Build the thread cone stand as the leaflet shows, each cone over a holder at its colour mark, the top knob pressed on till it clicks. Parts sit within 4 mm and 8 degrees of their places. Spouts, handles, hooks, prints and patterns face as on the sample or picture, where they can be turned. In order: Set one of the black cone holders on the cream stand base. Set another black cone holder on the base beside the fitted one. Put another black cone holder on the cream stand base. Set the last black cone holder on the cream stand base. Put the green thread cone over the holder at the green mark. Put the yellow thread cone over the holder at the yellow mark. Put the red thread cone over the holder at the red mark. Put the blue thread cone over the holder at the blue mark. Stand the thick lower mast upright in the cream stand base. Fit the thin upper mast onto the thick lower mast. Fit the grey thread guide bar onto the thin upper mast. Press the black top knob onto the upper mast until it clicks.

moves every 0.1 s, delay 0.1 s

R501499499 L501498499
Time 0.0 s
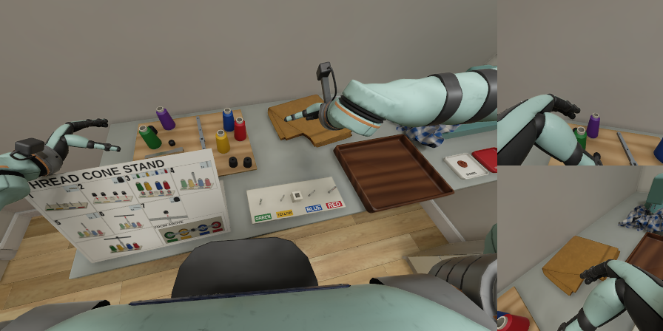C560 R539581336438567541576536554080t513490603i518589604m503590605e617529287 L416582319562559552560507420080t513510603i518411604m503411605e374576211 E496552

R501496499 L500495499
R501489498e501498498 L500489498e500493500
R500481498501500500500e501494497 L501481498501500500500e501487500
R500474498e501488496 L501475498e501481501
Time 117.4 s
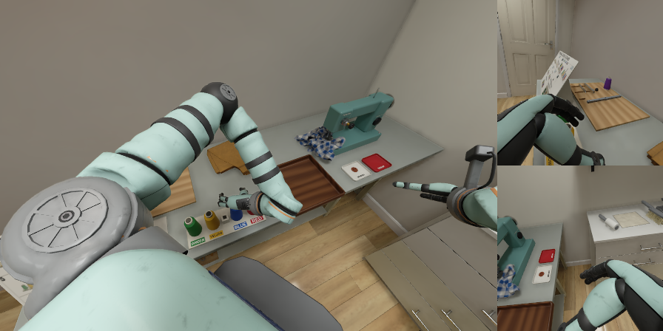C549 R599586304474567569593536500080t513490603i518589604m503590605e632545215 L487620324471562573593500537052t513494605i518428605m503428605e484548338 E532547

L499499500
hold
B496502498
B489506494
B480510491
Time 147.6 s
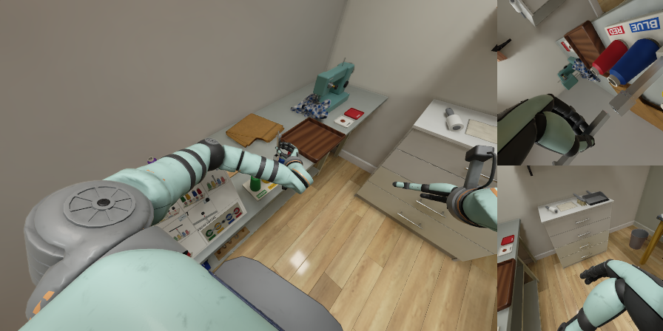C549 R599586304474567569593536500080t513490603i518589604m503590605e632545215 L532619377439513578421496439005t514470605i517451605m503453605e472584333 E532547

hold
hold
hold
L499499500499501503500
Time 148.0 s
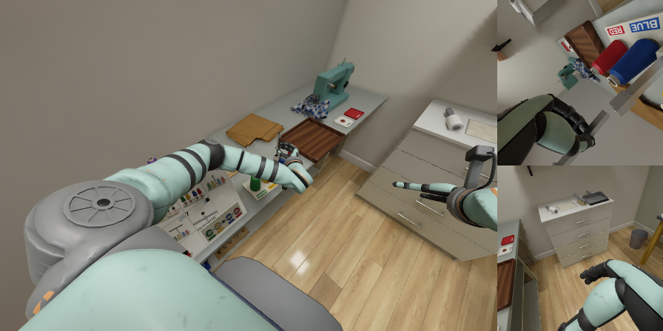C549 R599586304474567569593536500080t513490603i518589604m503590605e632545215 L532619377439513578421496439005t514470605i517451605m503453605e472584333 E532547

L498500501497502506500
L498501501496502506500
L498501501497501506500
hold
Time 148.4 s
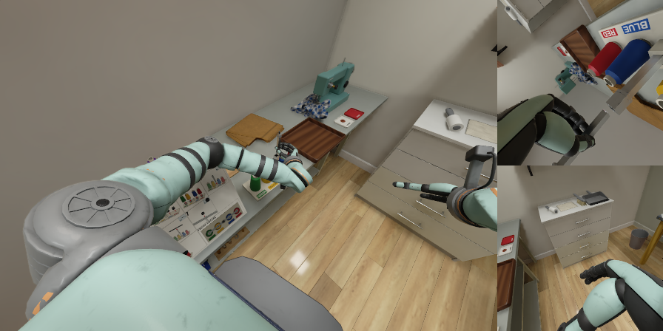C549 R599586304474567569593536500080t513490603i518589604m503590605e632545215 L532620378439511579421486441005t514470605i517451605m503453605e472582334 E532547

L499499499499501501500
L499499499
L499499499500500500500
hold
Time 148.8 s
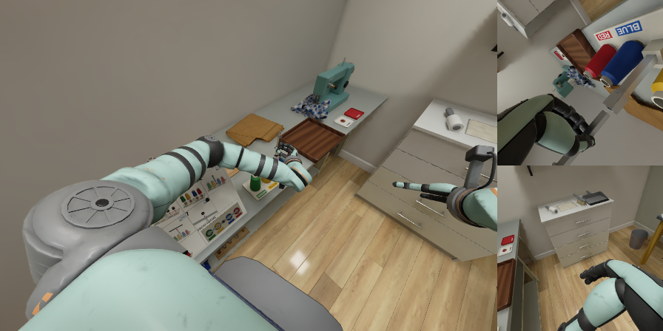C549 R599586304474567569593536500080t513490603i518589604m503590605e632545215 L532620378440511579420484442005t514470605i517451605m503453605e472582334 E532547

hold
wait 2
L499500500
L499501500
L499501499
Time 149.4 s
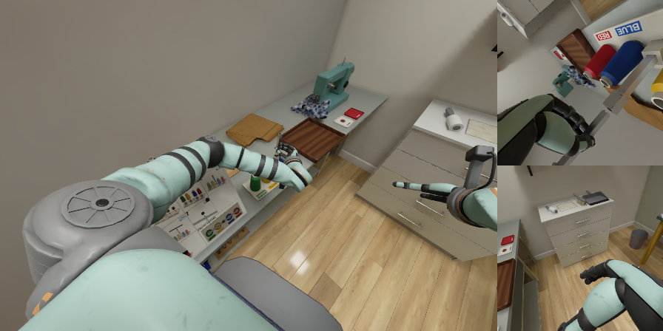C549 R599586304474567569593536500080t513490603i518589604m503590605e632545215 L532621378440511579420484442005t514470605i517451605m503453605e472582334 E532547

L499501499
hold
L499500499
L499500499
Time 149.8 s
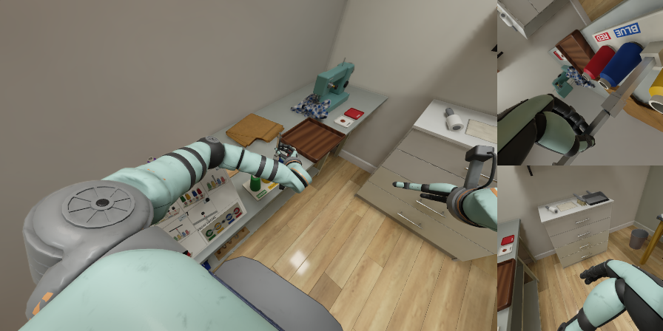C549 R599586304474567569593536500080t513490603i518589604m503590605e632545215 L532621378440511579420484442005t514470605i517451605m503453605e472583334 E532547

L499501499
L499501499
L499501499
L499502499
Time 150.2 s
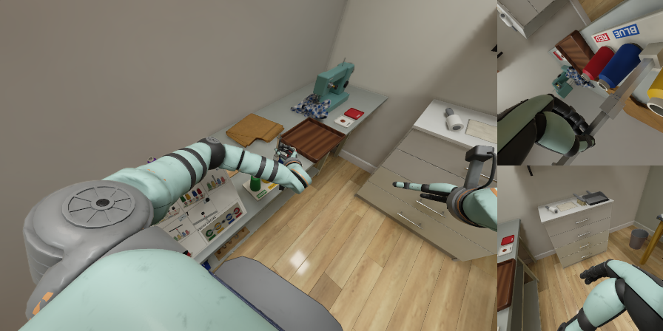C549 R599586304474567569593536500080t513490603i518589604m503590605e632545215 L532622378440511579420484442005t514470605i517451605m503453605e473583333 E532547

L499502499
hold
hold
hold
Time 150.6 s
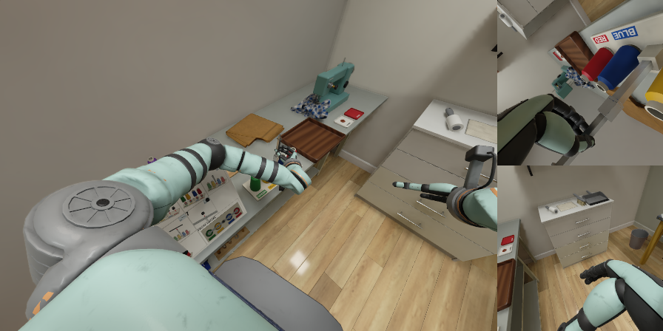C549 R599586304474567569593536500080t513490603i518589604m503590605e632545215 L532623378440511579420484442005t513470605i517451605m503453605e473584333 E532547

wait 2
L499503500499499499500t500488496m500504498
L499507500499498499500t502476489i500514494m501508496
L499509500498498499500t504467482i499520490m501511494
L498509500498498499500t504468483
L498509500498498499500m500512494e506501498
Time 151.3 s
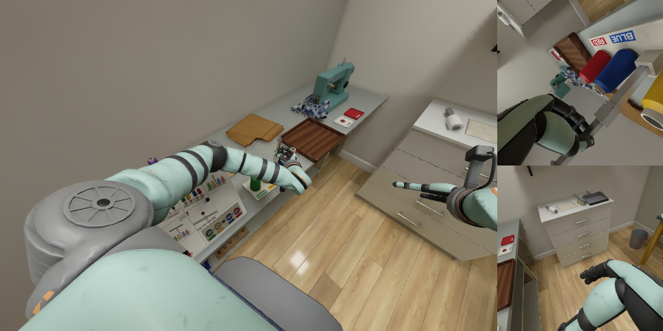C549 R599586304474567569593536500080t513490603i518589604m503590605e632545215 L532627378438513577422484440004t513469604i519452605m504453605e474585332 E532547

L499508500498498500500
L499506499
hold
hold
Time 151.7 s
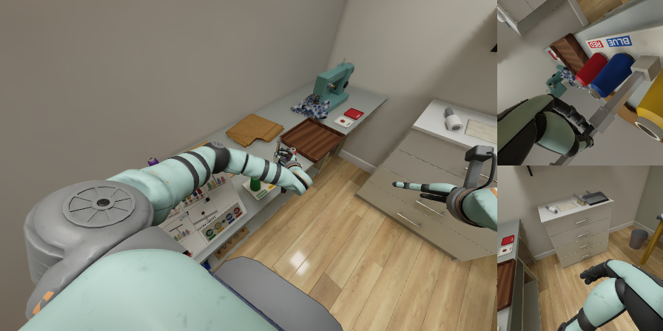C549 R599586305474567569593536500080t513490603i518589604m503590605e632545216 L533629378436514576423484438004t511469604i518452605m500454605e476586332 E532547

hold
L498502500t503483493i499510496m503506497
L498501500t501500500i500500501m500501500
L498499500t500501500i500499500m500499500
L498498500t500501500i500498500m499498500
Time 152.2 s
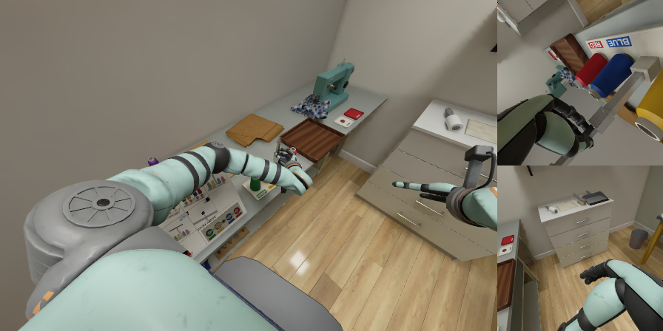C549 R599586305474567569593536500080t513490603i518589604m503590605e632545216 L532629378436515576423483439007t511472605i518451606m501453605e476585332 E532547

L498496500t500501499i500498499m499498499
L499495498t501502500i500497500m499497500
L505491491t501508500i500491500m500490500
L511487483498502499500t501513500i500486500m500486500
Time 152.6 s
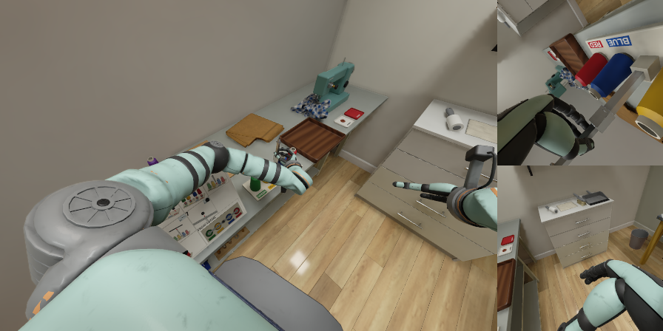C549 R599586304474567569593536500080t513490603i518589604m503590605e632545215 L533628377436515576423483439011t511473604i518448605m500451605e476585331 E532547

L510476475490507499500t501516500i500482500m502484500
L502465470483512499500i500487500m502487500e478481515
L484465473478514499500i499494500m503492500e462474519
L466471479475513499500e448471518
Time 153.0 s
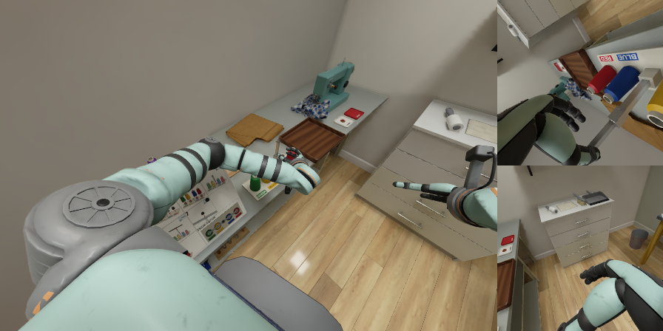C549 R599587304474567569593537500080t513490603i518589604m503590605e631545215 L534616365449534579414472457045t512489604i518430605m502432605e466579337 E532547

L453483493474511500500
L447495508472509500500
L447504518471506500500
L448509523471502501500
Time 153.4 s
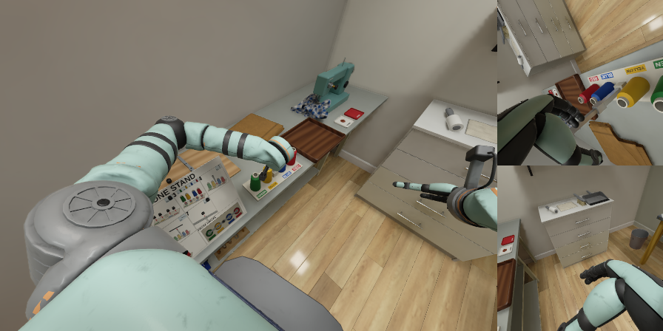C549 R599586304474567569593536500080t513490603i518589604m503590605e632545215 L514614366460564565410460484047t512490604i517430605m503431605e439565339 E532547

L448513526473498501500
L449515526475494500500
L450518525478490500500
L450520524481487499500
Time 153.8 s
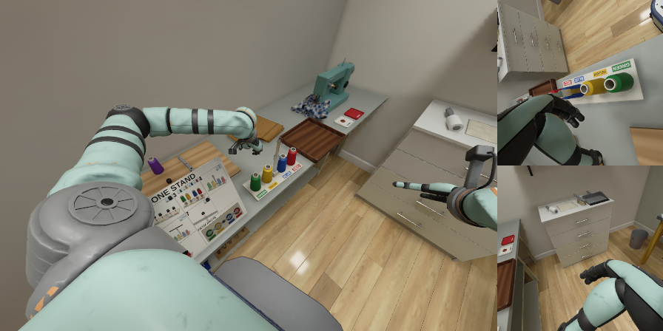C549 R599586304474567569593536500080t513490603i518589604m503590605e632545215 L491622377456583533411456493047t512490604i517430605m503431605e424559335 E532547

L451521522484484498500
L450522520488482497500
L449523518493480495500
L449523515496478493500
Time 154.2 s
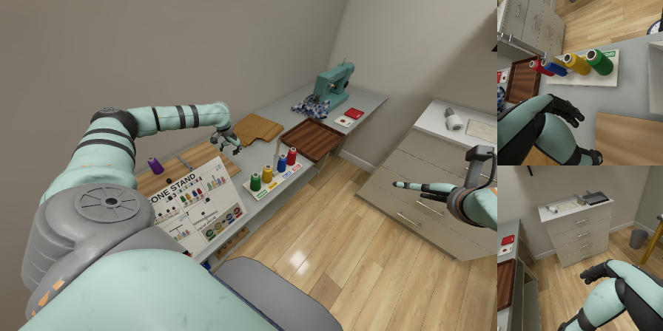C549 R599586304474567569593536500080t513490603i518589604m503590605e632545215 L472631384455589507412457481047t512490604i517430605m503431605e418560331 E532547

L448524511500478491500
L447525509504478490500
L447525506507480488500
L447525503509481487500
